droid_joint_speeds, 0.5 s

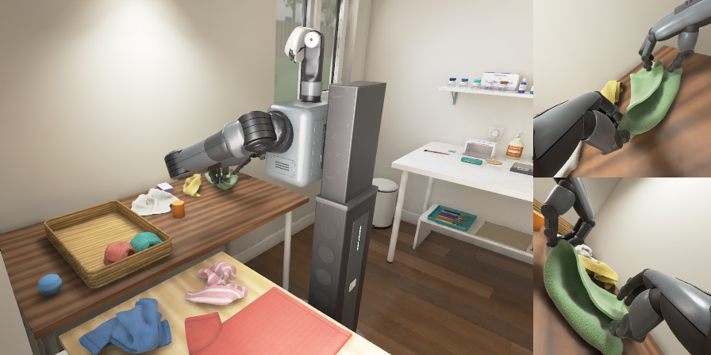R joints 18 40 -19 93 82 -39 -43, 643 -181 798, 32 36 -88, 60 64 48, 38, tips 17 21 124, 26 74 125, 6 75 125, -15 76 121. L joints 56 34 -78 108 23 -82 92, 538 -27 812, 0 0 -100, -100 -3 0, 0, tips 19 -43 122, 25 -59 125, 6 -55 123, -13 -52 121. Torso joints 606. Base. Camera -560 910 1378, 61 -70 -36, -75 -66 2

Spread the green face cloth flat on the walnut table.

[0.00, -0.03, 0.00, -0.06, 0.05, 0.01, -0.10, 0.59, 0.000, 0.000, 0.000, 0.000, -0.004, -0.002, 0.000, -0.002, 0.000, 0.000, 0.000, 0.000, 0.00, 0.00, 0.00, 0.00, 0.00, 0.00, 0.00, 1.00, 0.000, 0.000, 0.000, 0.000, 0.000, 0.000, 0.000, 0.000, 0.000, 0.000, 0.000, 0.000, 0.000, 0.000, 0.000, 0.000]
